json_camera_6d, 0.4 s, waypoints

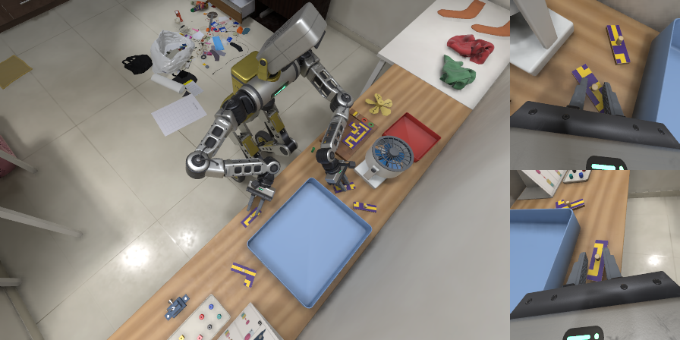R -8 170 1052, -35 90 24, -90 -39 17, 28. L 414 72 1140, 59 63 51, -52 77 -36, 28. Base. Camera 1090, 1 -41 -91
{"right": {"position": [-0.008, 0.170, 1.052], "rotation": [-0.249, 0.162, -0.955, -0.903, -0.395, 0.168], "gripper": 0.028}, "left": {"position": [0.414, 0.072, 1.140], "rotation": [0.620, 0.057, -0.783, -0.523, 0.774, -0.358], "gripper": 0.028}, "base": [0.000, 0.000, 0.000]}

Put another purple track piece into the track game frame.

{"right": {"position": [-0.008, 0.170, 1.052], "rotation": [-0.249, 0.162, -0.955, -0.903, -0.395, 0.168], "gripper": 0.028}, "left": {"position": [0.414, 0.072, 1.140], "rotation": [0.620, 0.057, -0.782, -0.523, 0.774, -0.358], "gripper": 0.000}, "base": [0.000, 0.000, 0.000]}
